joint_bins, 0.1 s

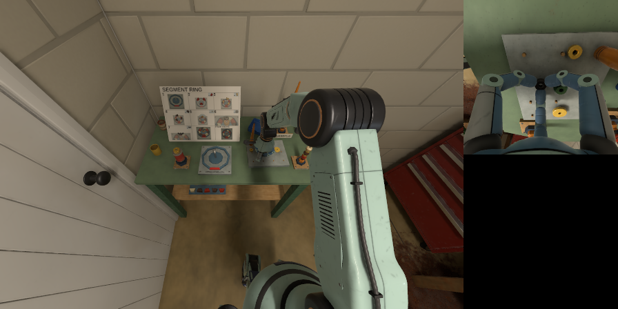R joints -15 45 88 -3 41 36, 532 151 34, 0 0 -100, 95 -32 0, 16, tips 0 -16 132, 14 8 132, -14 8 132. Torso joints 292. Base. Camera 43 223 713, 57 10 -82, 18 -98 0

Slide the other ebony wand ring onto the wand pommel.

130 122 130 129 133 125 1 128 128 128 128 128 128 128 128 128 128 128 128 128
